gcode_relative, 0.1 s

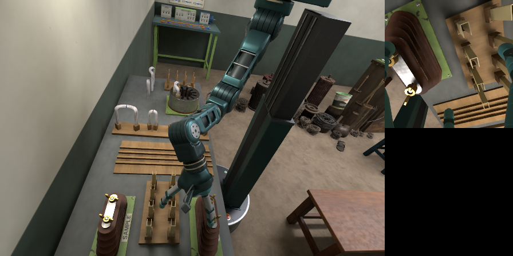R 253 532 147, 0 0 -100, 76 -65 0, 148, tips 0 -90 151, 73 42 152, -73 42 153. Base. Camera 300 848 699, -2 -77 -64, -98 -10 16

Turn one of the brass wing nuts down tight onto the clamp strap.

G91 G1 X-0.7 Y-7.6 Z0.0
M100 (thumb) 0.0 2.2 0.6
